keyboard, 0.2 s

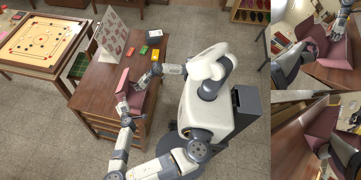R -61 1124 752, -65 69 32, -30 15 -94, 4, tips 11 38 122, 19 57 123, 4 58 122, -12 56 120, -27 59 109. L -133 1029 523, -13 91 40, 27 42 -87, 0, tips 33 -78 95, 27 -112 120, 5 -40 64, -10 -37 59, -22 -38 54. Base. Camera 1965, -5 84 54, 100 7 0

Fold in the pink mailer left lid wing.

R> x4 L> a4 s15 e7 index 0 2 1
